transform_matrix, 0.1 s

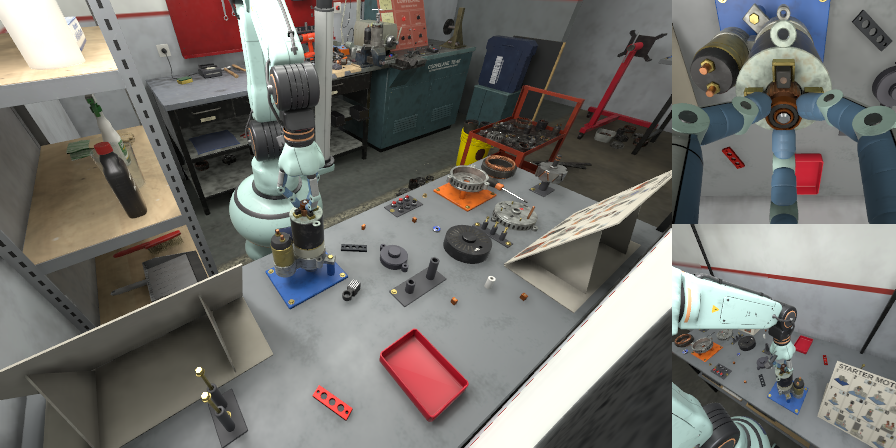R 292 -56 251, 0 0 -100, 49 87 0, 19, tips 0 -18 146, 15 10 146, -14 8 146. Base. Camera 803 -302 658, -64 41 -65, 55 84 -1
matrix: -0.870 0.492 -0.001 0.292 0.492 0.870 0.000 -0.056 0.001 0.000 -1.000 0.251; gripper: 0.019; thumb: 0.000 -0.018 0.146; index: 0.015 0.010 0.146; middle: -0.014 0.008 0.146
base: 0.000 0.000 0.000

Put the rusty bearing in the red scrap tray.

matrix: -0.871 0.492 0.003 0.291 0.492 0.871 0.002 -0.056 -0.002 0.003 -1.000 0.257; gripper: 0.004; thumb: 0.000 0.004 0.134; index: -0.013 -0.008 0.126; middle: 0.012 -0.007 0.127
